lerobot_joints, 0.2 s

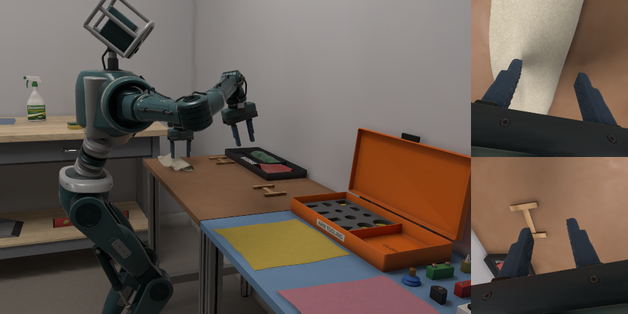R joints 93 71 -76 121 88 -94 -39, 419 -298 222, 26 0 -97, -97 1 -26, 41. L joints 90 69 -108 123 80 -75 -32, 362 285 44, 1 0 -100, 100 5 1, 63. Torso joints 364. Base. Camera -225 -1730 526, 38 90 -23, 92 -39 3
{"right_j1.pos": 93.2, "right_j2.pos": 70.8, "right_j3.pos": -76.5, "right_j4.pos": 121.5, "right_j5.pos": 87.9, "right_j6.pos": -93.8, "right_j7.pos": -39.4, "right_grip.pos": 37, "left_j1.pos": 90.5, "left_j2.pos": 68.8, "left_j3.pos": -108.4, "left_j4.pos": 123.0, "left_j5.pos": 79.6, "left_j6.pos": -74.7, "left_j7.pos": -31.8, "left_grip.pos": 57, "t1.pos": 363.7, "forward.pos": 0.0, "left.pos": 0.0, "turn_left.pos": 0.0}

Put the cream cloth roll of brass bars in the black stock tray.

{"right_j1.pos": 93.2, "right_j2.pos": 70.8, "right_j3.pos": -76.5, "right_j4.pos": 121.5, "right_j5.pos": 87.9, "right_j6.pos": -93.8, "right_j7.pos": -39.4, "right_grip.pos": 37, "left_j1.pos": 89.7, "left_j2.pos": 68.5, "left_j3.pos": -108.6, "left_j4.pos": 122.7, "left_j5.pos": 78.9, "left_j6.pos": -74.0, "left_j7.pos": -31.5, "left_grip.pos": 57, "t1.pos": 363.7, "forward.pos": -0.1, "left.pos": -0.1, "turn_left.pos": 0.0}
